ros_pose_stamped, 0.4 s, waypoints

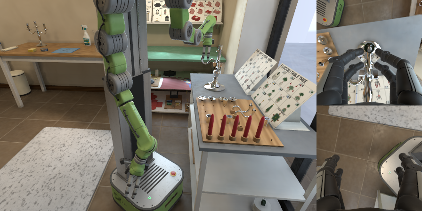R 170 -288 571, -20 -34 -92, -75 66 -8, 126, tips 18 -74 147, 18 74 147, -18 74 147, -18 -74 147. L 7 699 973, 1 0 -100, -44 90 -1, 24, tips 19 20 147, 18 -20 147, -18 -20 146, -18 20 147. Base. Camera 701 -674 1379, -57 66 -49, 76 65 -1
right_pose: {position: {x: 0.1703, y: -0.2884, z: 0.5707}, orientation: {x: 0.398, y: -0.895, z: 0.118, w: 0.166}}
right_gripper: {position: 0.1261}
right_thumb: {thumb_x: 0.0184, thumb_y: -0.0739, thumb_z: 0.1467}
right_index: {index_x: 0.0184, index_y: 0.0738, index_z: 0.1467}
right_middle: {middle_x: -0.0184, middle_y: 0.0737, middle_z: 0.1467}
right_ring: {ring_x: -0.0184, ring_y: -0.0737, ring_z: 0.1467}
left_pose: {position: {x: 0.0074, y: 0.6990, z: 0.9728}, orientation: {x: -0.225, y: 0.974, z: -0.002, w: 0.005}}
left_gripper: {position: 0.0239}
left_thumb: {thumb_x: 0.0187, thumb_y: 0.0200, thumb_z: 0.1466}
left_index: {index_x: 0.0184, index_y: -0.0199, index_z: 0.1467}
left_middle: {middle_x: -0.0184, middle_y: -0.0201, middle_z: 0.1465}
left_ring: {ring_x: -0.0184, ring_y: 0.0200, ring_z: 0.1468}
base: {forward: 0.0000, left: 0.0000, turn_left: 0.000}

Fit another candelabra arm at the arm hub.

right_pose: {position: {x: 0.1702, y: -0.2883, z: 0.5707}, orientation: {x: 0.398, y: -0.895, z: 0.117, w: 0.165}}
right_thumb: {thumb_x: 0.0184, thumb_y: -0.0738, thumb_z: 0.1467}
right_index: {index_x: 0.0184, index_y: 0.0736, index_z: 0.1467}
right_middle: {middle_x: -0.0184, middle_y: 0.0736, middle_z: 0.1467}
right_ring: {ring_x: -0.0184, ring_y: -0.0736, ring_z: 0.1467}
left_pose: {position: {x: 0.0467, y: 0.6788, z: 1.0342}, orientation: {x: -0.377, y: 0.926, z: -0.005, w: 0.005}}
left_gripper: {position: 0.0274}
left_thumb: {thumb_x: 0.0187, thumb_y: 0.0220, thumb_z: 0.1466}
left_index: {index_x: 0.0184, index_y: -0.0219, index_z: 0.1467}
left_middle: {middle_x: -0.0184, middle_y: -0.0221, middle_z: 0.1465}
left_ring: {ring_x: -0.0184, ring_y: 0.0220, ring_z: 0.1468}
base: {forward: 0.0000, left: 0.0001, turn_left: 0.000}
